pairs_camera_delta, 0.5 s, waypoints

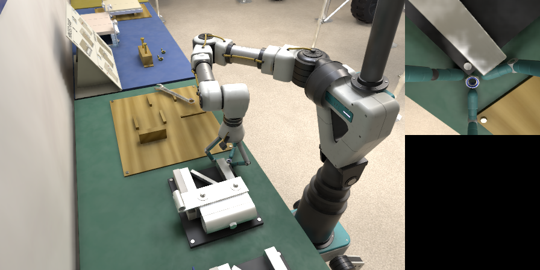R 92 110 1015, 0 75 66, -60 -53 60, 28, tips 0 -20 167, 18 10 168, -18 10 167. Base. Camera 730, 0 -75 -66

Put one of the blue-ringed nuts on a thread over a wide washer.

position x=+0 y=+1 z=+1 rotation rx=+0.0 ry=-0.8 rz=-0.5 grip=-11 thumb thumb_x=+0 thumb_y=+6 thumb_z=+1 index index_x=-5 index_y=-3 index_z=+0 middle middle_x=+6 middle_y=-4 middle_z=+1 | base forward=+0 left=+0 turn_left=+0.0
